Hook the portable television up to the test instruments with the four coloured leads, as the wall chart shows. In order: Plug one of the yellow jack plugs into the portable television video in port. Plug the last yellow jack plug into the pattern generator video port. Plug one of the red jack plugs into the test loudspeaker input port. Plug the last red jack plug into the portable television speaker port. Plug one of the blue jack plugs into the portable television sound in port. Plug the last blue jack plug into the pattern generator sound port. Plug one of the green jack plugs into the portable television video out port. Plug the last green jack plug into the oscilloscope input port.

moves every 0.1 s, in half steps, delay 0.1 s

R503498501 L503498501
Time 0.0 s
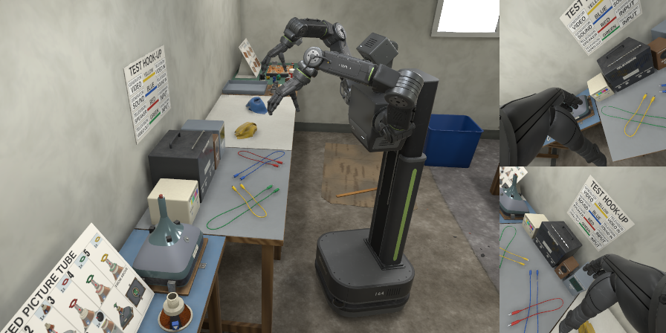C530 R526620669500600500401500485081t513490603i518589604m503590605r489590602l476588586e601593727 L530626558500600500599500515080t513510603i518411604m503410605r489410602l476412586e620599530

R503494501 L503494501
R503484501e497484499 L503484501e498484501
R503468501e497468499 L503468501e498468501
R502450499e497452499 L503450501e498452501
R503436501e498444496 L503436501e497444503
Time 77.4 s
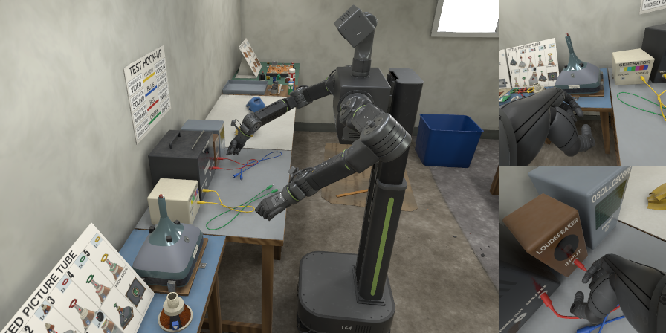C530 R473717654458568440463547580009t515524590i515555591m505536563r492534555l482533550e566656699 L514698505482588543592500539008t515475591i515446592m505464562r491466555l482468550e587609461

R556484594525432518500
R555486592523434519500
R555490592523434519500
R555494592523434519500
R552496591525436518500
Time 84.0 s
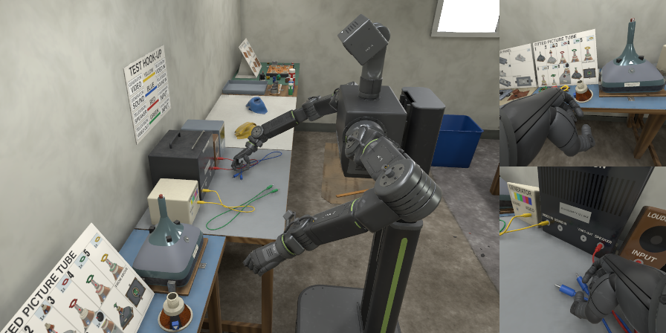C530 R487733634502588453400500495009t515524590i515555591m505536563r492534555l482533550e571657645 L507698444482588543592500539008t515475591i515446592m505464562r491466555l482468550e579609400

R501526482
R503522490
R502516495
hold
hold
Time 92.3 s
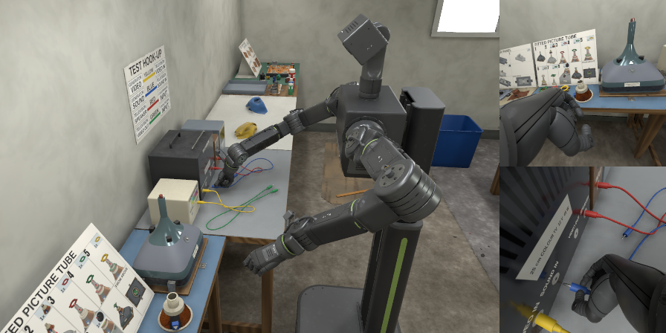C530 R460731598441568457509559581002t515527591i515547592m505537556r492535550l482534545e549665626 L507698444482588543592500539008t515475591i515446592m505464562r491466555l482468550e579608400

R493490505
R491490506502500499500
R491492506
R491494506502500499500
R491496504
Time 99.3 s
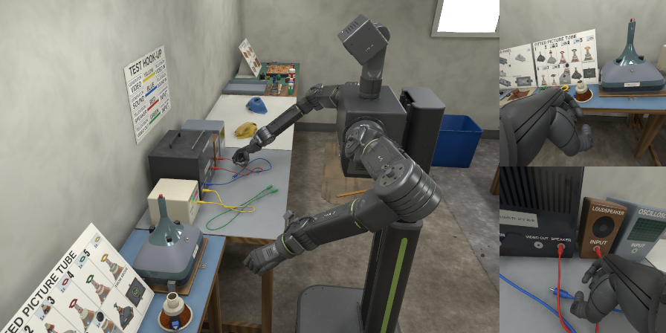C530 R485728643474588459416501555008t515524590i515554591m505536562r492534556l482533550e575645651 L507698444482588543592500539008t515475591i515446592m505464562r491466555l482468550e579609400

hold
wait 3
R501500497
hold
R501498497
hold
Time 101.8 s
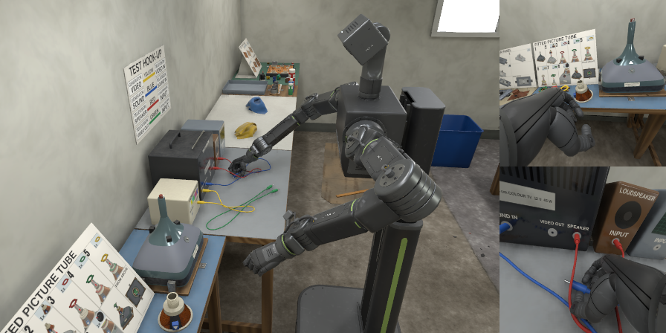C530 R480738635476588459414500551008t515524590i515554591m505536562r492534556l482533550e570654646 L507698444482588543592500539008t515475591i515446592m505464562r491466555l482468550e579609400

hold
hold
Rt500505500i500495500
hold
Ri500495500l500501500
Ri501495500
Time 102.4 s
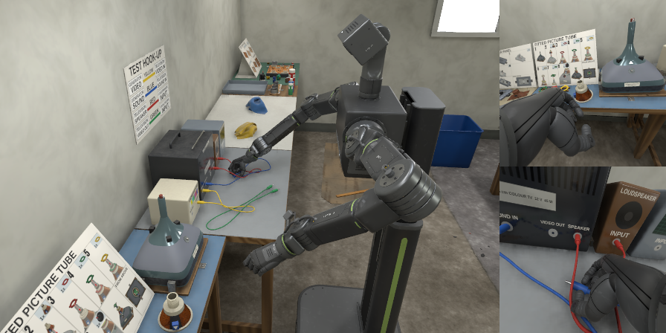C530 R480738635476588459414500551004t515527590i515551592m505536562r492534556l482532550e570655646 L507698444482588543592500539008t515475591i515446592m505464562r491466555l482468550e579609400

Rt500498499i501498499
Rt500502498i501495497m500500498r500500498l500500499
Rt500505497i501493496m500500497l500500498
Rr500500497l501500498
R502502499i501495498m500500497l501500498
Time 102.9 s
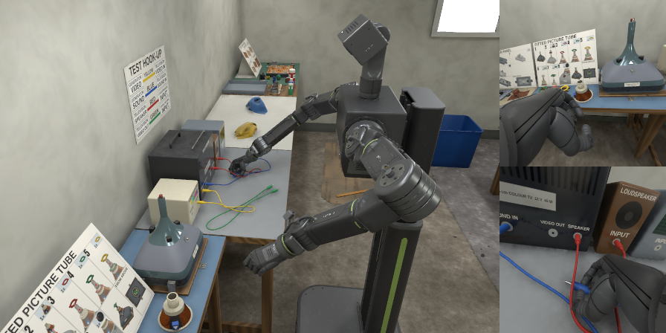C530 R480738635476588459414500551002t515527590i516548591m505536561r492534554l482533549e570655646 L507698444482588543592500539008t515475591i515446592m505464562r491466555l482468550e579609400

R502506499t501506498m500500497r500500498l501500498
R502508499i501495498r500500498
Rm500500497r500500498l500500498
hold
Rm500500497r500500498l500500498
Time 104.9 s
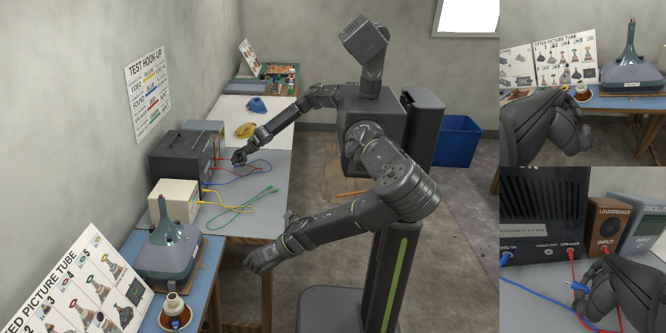C530 R482723632474583451424514564002t515528590i516548591m506537553r491535547l482535542e574644651 L507698444482588543592500539008t515475591i515446592m505464562r491466555l482468550e579609400

R475450370469534487500
R473460366469534487500
R473468364469534487500e446530468
R472476362469534489500e438534460
R474484362469534489500e432538450
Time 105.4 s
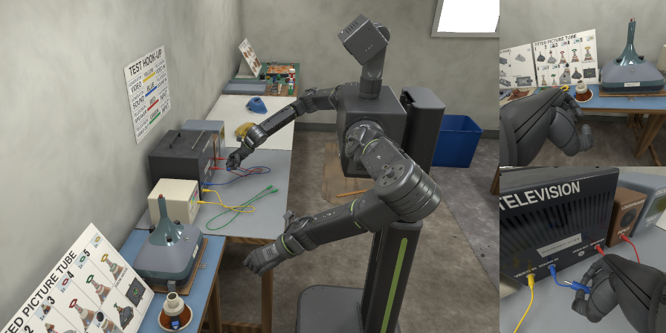C530 R476714605467574441444535575002t515528590i516548591m506537553r491535547l482535542e567648647 L507698444482588543592500539008t515475591i515446592m505464562r491466555l482468550e579609400

R474494362471536488500e430546440
R474504362469536487500e430552429
R473514360469536487500e431556420
R473522360469534487500e435558410
R474532362469534489500
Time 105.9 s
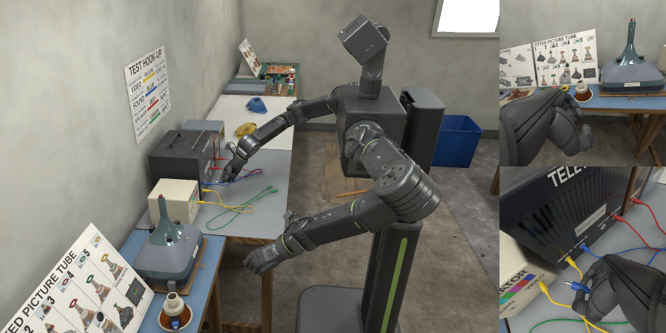C530 R468715573457563435470558576002t515528590i516548591m506537553r491535547l482535542e550659632 L507698444482588543592500539008t515475591i515446592m505464562r491466555l482468550e579609400

R475540364469536489500e458576386
R475546370469536489500e478590373
R474552379471536488500e495594360
R469554403471534488500e502582363
R465552426474532489500e500556379
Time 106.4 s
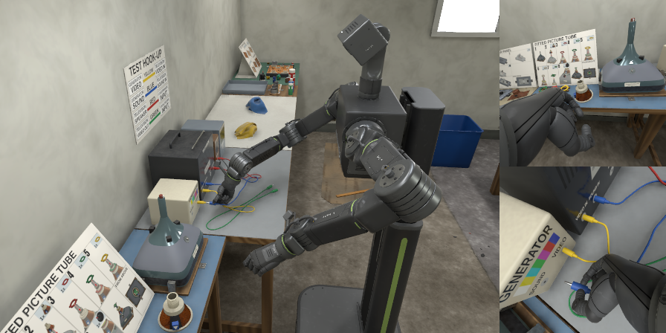C530 R461724547446553435494575566002t515528590i516548591m506537553r491535547l482535542e545676606 L507698444482588543592500539008t515475591i515446592m505464562r491466555l482468550e579608400

R461540458477526492500
R462528481483520494500
R469516498
R477508503496508500500
hold
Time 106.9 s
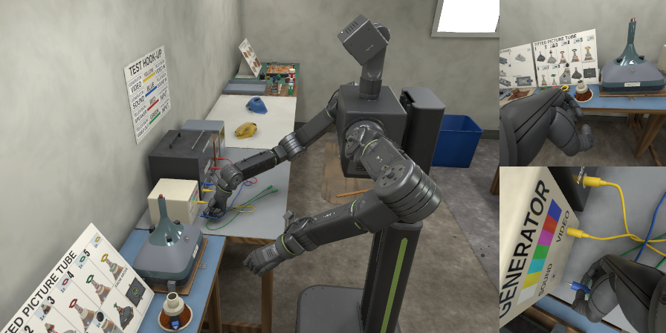C530 R454730541440548436506582557002t515528590i516548591m506537553r491535547l482535542e543679593 L507698444482588543592500539008t515475591i515446592m505464562r491466555l482468550e579608400

R497498503500502500500
R499498503
hold
hold
hold
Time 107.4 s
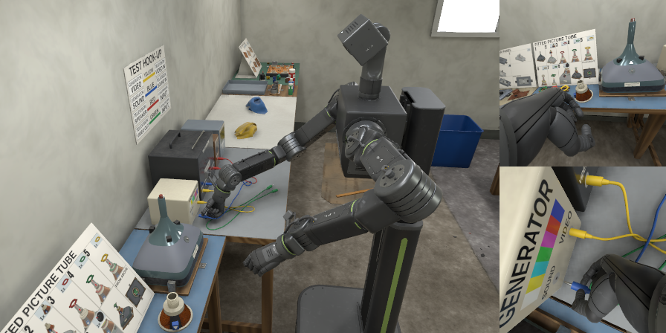C530 R453730541439548437507582557002t515528590i516548591m506537553r491535547l482535542e542679593 L507698444482588543592500539008t515475591i515446592m505464562r491466555l482468550e579608400

hold
R501496502
R499496503
R495494504
R491494506
R491494506
R491494506
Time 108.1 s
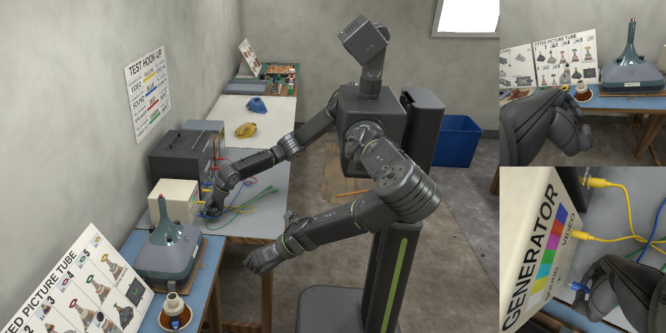C530 R452729542439548437506582557002t515528590i516548591m506537553r491535547l482535542e541678592 L507698444482588543592500539008t515475591i515446592m505464562r491466555l482468550e579608400

R491496506500502500500
R491496504
R491496504
R493496503
R493494503
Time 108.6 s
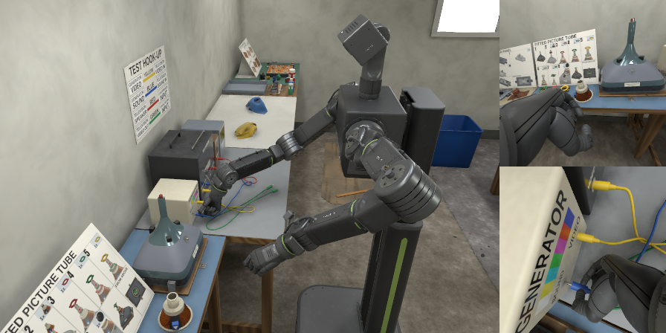C530 R450728542439549437507582557002t515528590i516548592m506537553r491535547l482535542e540677591 L507698444482588543592500539008t515475591i515446592m505464562r491466555l482468550e579608400

R494494502
R496494502
hold
hold
hold
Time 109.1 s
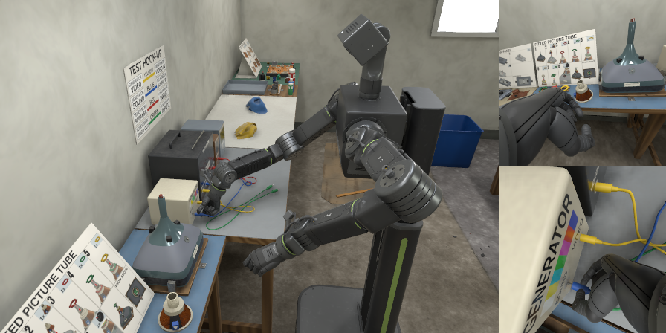C530 R449728543439549438507582557002t515528590i516548592m506537553r491535547l482535542e540676591 L507698444482588543592500539008t515475591i515446592m505464562r491466555l482468550e579608400

hold
Rt501508497i502492496r500501500l500500501
Rt502514493i503486491m500500501r500501501
Rt503520488i504480486
R496496500t503521487i503480485
R491496499m500501499r500500499
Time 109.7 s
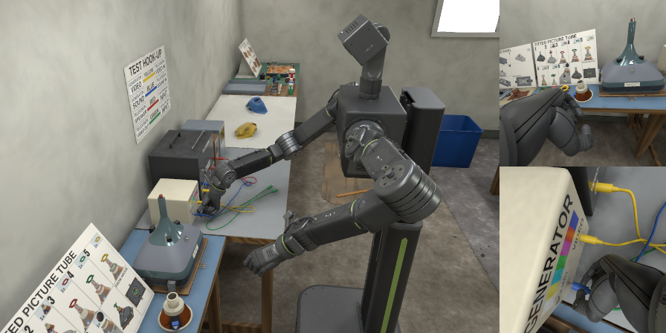C530 R449728543439549438507582557001t514529590i515548592m506537554r491536548l481535543e539676591 L507698444482588543592500539008t515475591i515446592m505464562r491466555l482468550e579608400

R487494499i505479485
R484494498i505479484l500500499
R486492497
R484492498
R481492497
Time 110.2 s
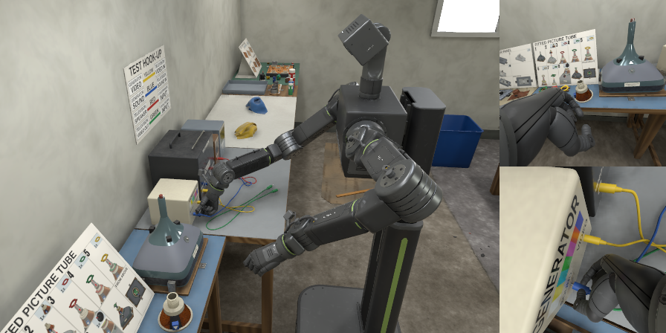C530 R447728543439549438508582557001t513530590i515549593m506538553r491536547l481535543e538675589 L507698444482588543592500539008t515475591i515446592m505464562r491466555l482468550e579609400

R480494498
R485496500
R494498500
R499498503
hold
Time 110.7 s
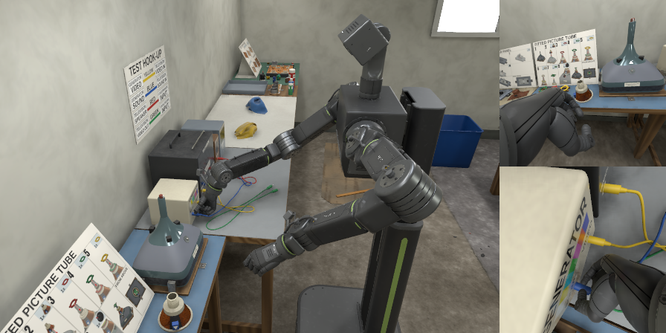C530 R445728543439549438508582557001t512530590i515549593m506538553r491536547l481535542e537674588 L507698444482588543592500539008t515475591i515446592m505464562r491466555l482468550e579609400

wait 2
R502498499t505517490i504481487
R504496498t504513493i503484490
R508498499t504511495i503487492
R510496498t503509496i502488493
Rt503508496i502489494
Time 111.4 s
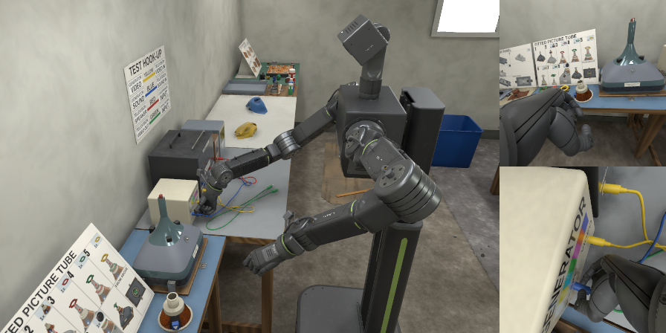C530 R445728543439549438507582557001t513530590i515549593m506538553r491536547l481535542e538675588 L506698444482588543592500539008t515475591i515446592m505464562r491466555l482468550e579609400

Rt502507497i502491495
Rt501506497
hold
R504498500t501505498i500492496
hold
Rt501504498i501493496m500499501l500500501
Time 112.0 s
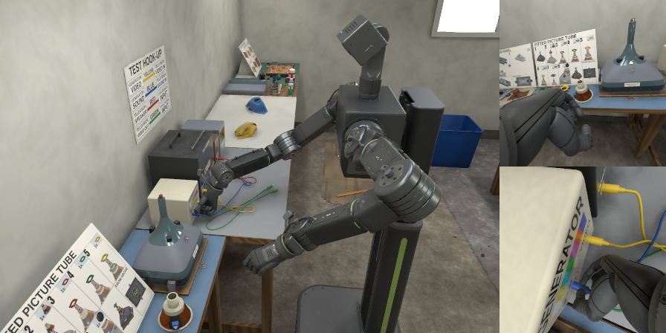C530 R446728543439549438507582557002t514529590i516549593m506538553r491536547l481535542e538675589 L506698444482588543592500539008t515475591i515446592m505464562r491466555l482468550e579608400

R507496501t500501499i500498498m500499504r500498502l500500502
Rt500497499i499504498m500499508r500499505l501498505
Rt500495500i499505499r500498508l501498506
Ri499505499m500500505l501498506
R503498503m500500503l501499505
hold
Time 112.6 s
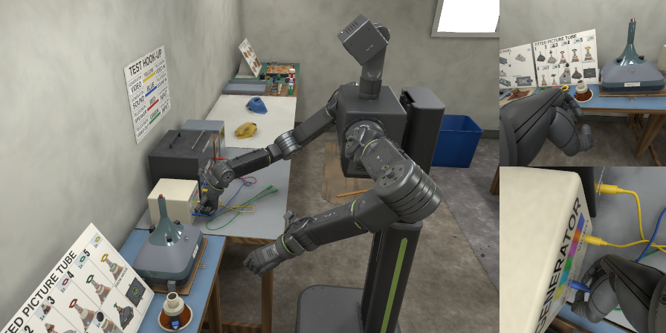C530 R447727543439548438507582557008t515525590i515554592m506537561r492533555l482533549e539675590 L507698444482588543592500539008t515475591i515446592m505464562r491466555l482468550e579608400

hold
R507496506
R511492511i500499500
R522482521503496501500
R535474533507494501500l500500499e518504555
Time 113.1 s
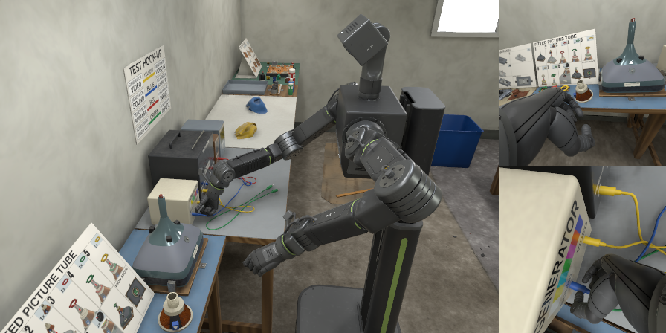C530 R447727543439548438507582557009t515524590i515555591m506537562r492533555l483532551e539676591 L507698444482588543592500539008t515475591i515446592m505464562r491466555l482468550e579608400

R552464548513486505500
R569458558518480508500
R588452568523472510500
R602450571528468510500
R610450574532466511500e565478616
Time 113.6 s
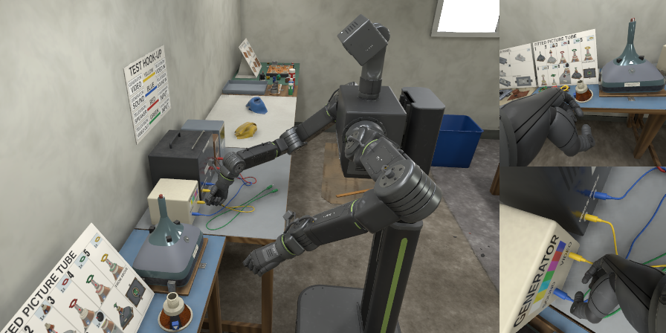C530 R460719554444553437496575566009t515524591i515554592m506537562r492533555l482532551e549677611 L507698444482588543592500539008t515475591i515446592m505464562r491466555l482468550e579608400

R613450577532464511500
R612452579532464511500
R611454582532462511500
R608456585532462511500
R607458588534464510500
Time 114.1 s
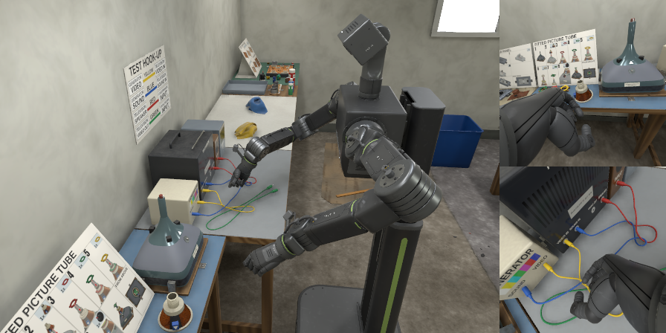C530 R483709570455564438473556578009t515524591i515554592m506537562r492533555l482532551e564669634 L507698444482588543592500539008t515475591i515446592m505464562r491466555l482468550e579609400

R606460591535464512500e589412596
R604460596535464512500
R601464599533462512500
R597466605532462511500
R592470609532464511500
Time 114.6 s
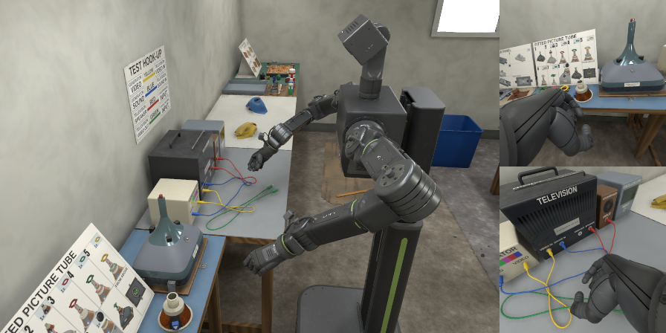C530 R502703587463574444451536580009t515524591i515554592m506537562r492533555l482532551e580653649 L507698444482588543592500539008t515475591i515446592m505464562r491466555l482468550e579609400

R587474613534464510500
R582480616534464510500
R574484617532464511500
R563490612531466511500
R553494604527470508500
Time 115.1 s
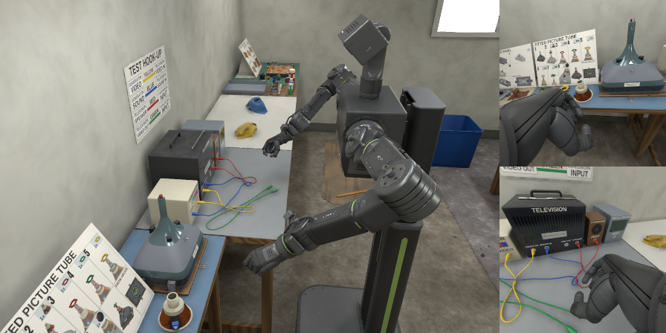C530 R520698611470584454430513570009t515524591i515554592m506537562r492533555l482532551e600622656 L507698444482588543592500539008t515475591i515446592m505464562r491466555l482468550e579609400

R541498580520478507500
R530498557514486503500
R517500532507492501500
R508500514504496500500
hold
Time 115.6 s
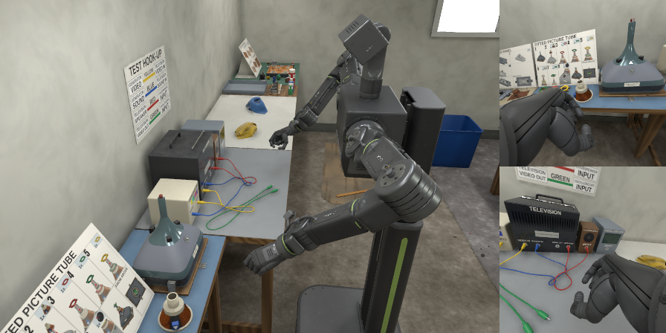C530 R528697627472588462420500560009t515524591i515554592m506537562r492533555l482532551e607608654 L507698444482588543592500539008t515475591i515446592m505464562r491466555l482468550e579609400

hold
hold
hold
B500498500
B500494500
B500488500
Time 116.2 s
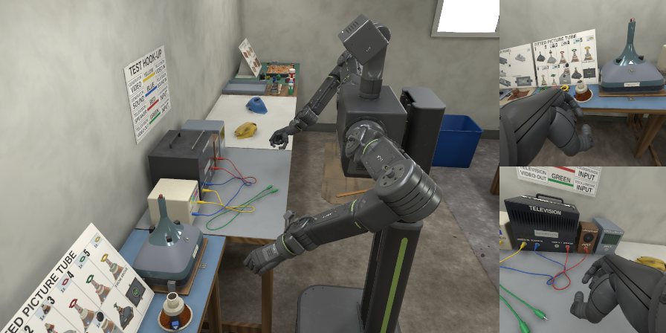C530 R528697628472589463419500559009t515524591i515554592m506537562r492533555l482532551e608608655 L507698445482588543592500539008t515475591i515446592m505464562r491466555l482468550e579609401

B500481500
B500474500
B500468500
B499462500
B499456499
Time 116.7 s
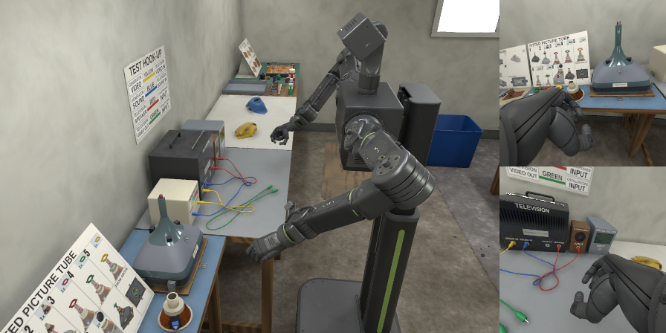C530 R530698642472589463419500559009t515524591i515554592m506537562r492533555l482532551e610608669 L509698459482588543592500539008t515475591i515446592m505464562r491466555l482468550e581609415

B500451499
B500447500
B499442500
B499438500
B500435499
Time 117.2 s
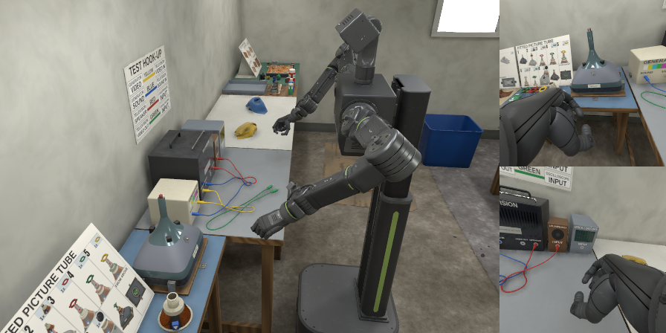C530 R534697671472589463419500559009t515524591i515554592m506537562r492533555l482532551e614608698 L512698488482588543592500539008t515475591i515446592m505464562r491466555l482468550e585609444

B500433499
B499431500
B499429500
B499429500
B500429499
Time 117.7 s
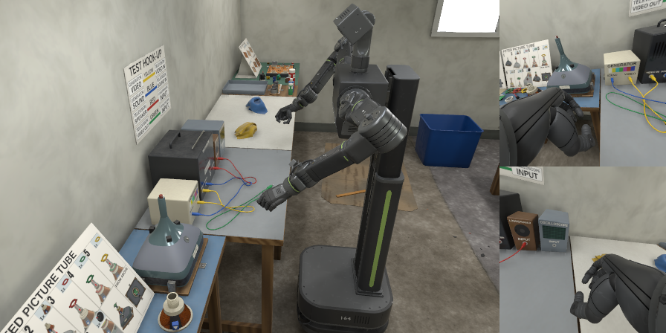C530 R539698709472588463420500559009t515524591i515554592m506537562r492533555l482532551e619608735 L517698525482588543592500539008t515475591i515446592m505464562r491466555l482468550e589609481

B500429499
B499430500
B499432500
B499434499
B500437499
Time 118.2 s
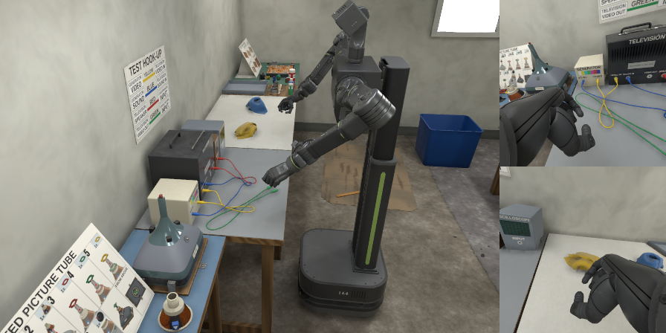C530 R544698745472588463420500560009t515524591i515554592m506537562r492533555l482532551e624608771 L522697562482588543592500538008t515475591i515446592m505464562r491466555l482468550e594609517

B500441500
B500446500
B499450500
B499455500
B500461500
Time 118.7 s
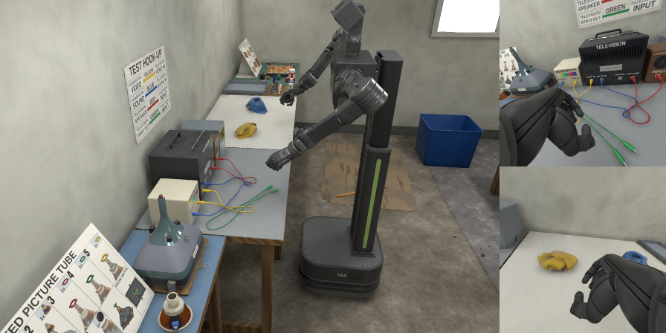C530 R548698771472588463420500560009t515524591i515554592m506537562r492533555l482532551e627608795 L525698588482589543592500538008t515475591i515446592m505464562r491466555l482468550e597609541

B500467499
B500472499
B500479500
B500486500
B500492500
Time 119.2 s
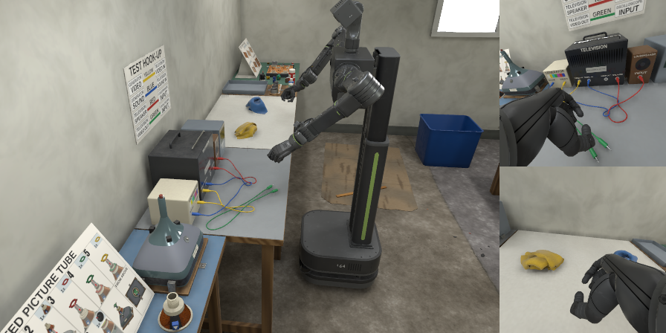C530 R550698787472588462420500560009t515524591i515554592m506537562r492533555l482532551e629608813 L527697604482589543592500538008t515475591i515446592m505464562r491466555l482468550e599609559

hold
hold
hold
hold
hold
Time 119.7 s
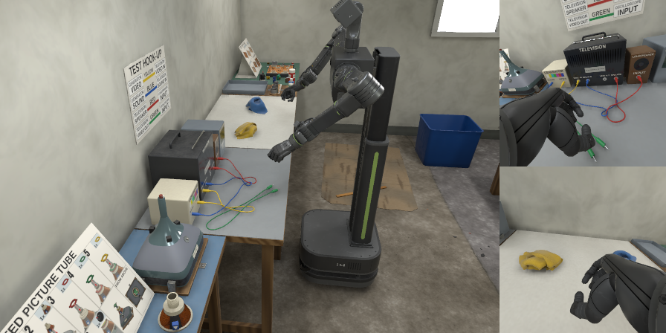C530 R550698787472588463420500560009t515524591i515554592m506537562r492533555l482532551e630608814 L527698604482588543592500538008t515475591i515446592m505464562r491466555l482468550e599609560

L500504500500506500500
L497512497500514500500
L493524492500530500500
L488536487500546500500
L485548485500560500500
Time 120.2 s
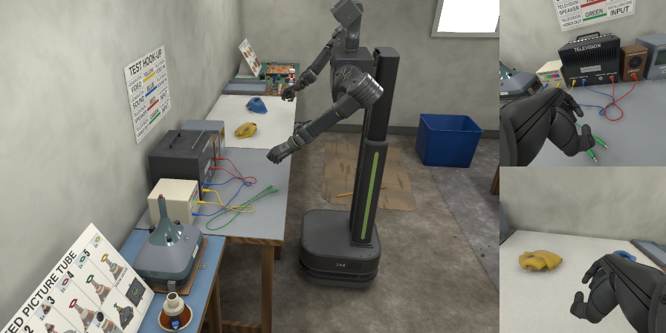C530 R550698788472588463420500560009t515524591i515554592m506537562r492533555l482532551e630608814 L526701604488588545597500525008t515475591i515446592m505464562r491466555l482468550e598611559

L482556482500568500500
L482560482500574500500
L482562482500576500500
L480562482500576500500
L481562484500576500500
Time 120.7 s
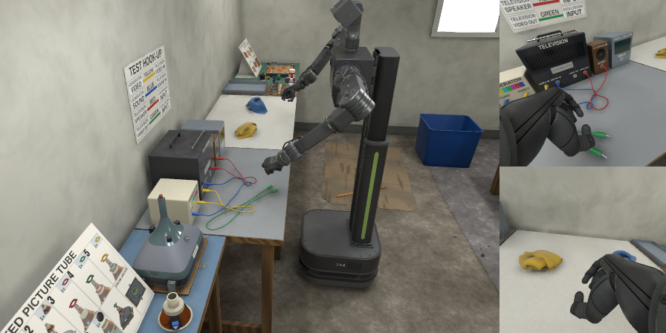C530 R550698787472588463420500560009t515524591i515554592m506537562r492533555l482532551e630608814 L522713600512588546597500474008t515475591i515446592m505464562r491466555l482468550e590624559

L481562484500576500500
L481560484500576500500
L483556485500572500500
L485550489498564501500
L490538491498548501500
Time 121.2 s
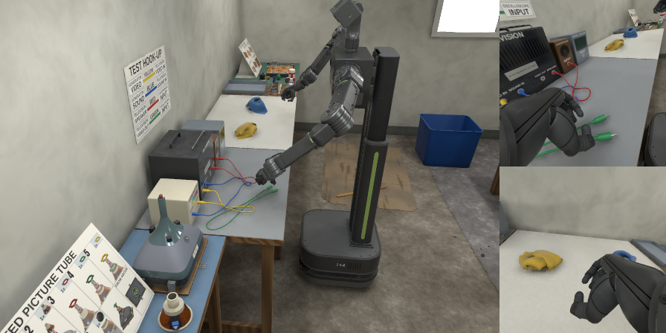C530 R550698788472589463420500560009t515524591i515554592m506537562r492533555l482532551e630608814 L519725597532588535573501432008t515475591i515446592m505464562r491466555l482468550e578638564

L493524494497534499500
L497512497
hold
hold
hold
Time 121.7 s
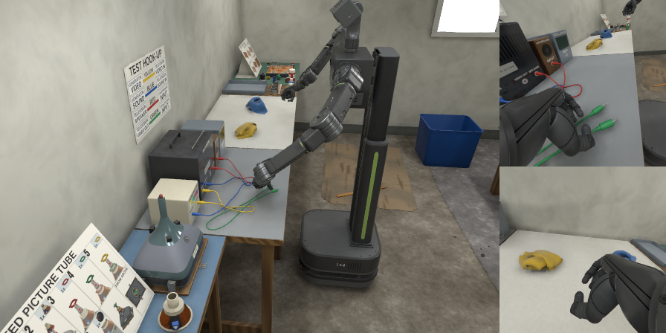C530 R550698788472588463420500560009t515524591i515554592m506537562r492533555l482532551e630608814 L518729596538588528559500419008t515475591i515446592m505464562r491466555l482468550e570646569

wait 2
L508504503
L514508507501502502500
L523516514
L530522520
L532526521500502500500
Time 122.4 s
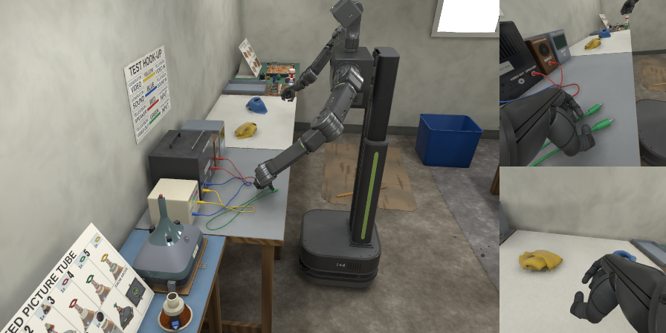C530 R550698788472588463420500560009t515524591i515554592m506537562r492533555l482532551e630608814 L521731598538588528558500419008t515475591i515446592m505464562r491466555l482468550e572646568

L532528519
L523528514
L517526510
L511522506
L506516504
